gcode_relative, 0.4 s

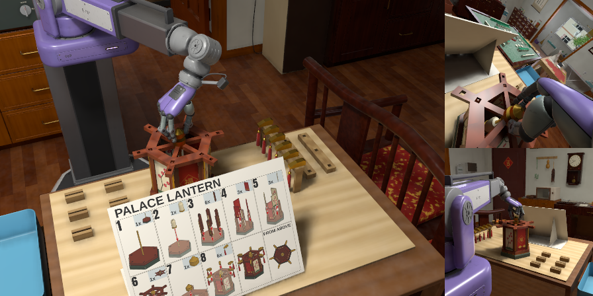R 714 177 1035, 0 0 -100, 34 -94 0, 32, tips 14 23 122, 24 69 123, 6 70 123, -8 28 65, -17 31 57. Base. Camera 1679 -76 1803, -72 28 -64, 37 93 -1

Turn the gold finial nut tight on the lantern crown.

G91 G1 X-0.5 Y2.1 Z0.1 A0.1 B0.3 C47.1 S34.3
M100 (index) 0.0 1.2 0.0
M100 (middle) 0.0 1.3 0.0
M100 (ring) -0.4 1.9 10.1
M100 (little) -1.9 0.7 8.9
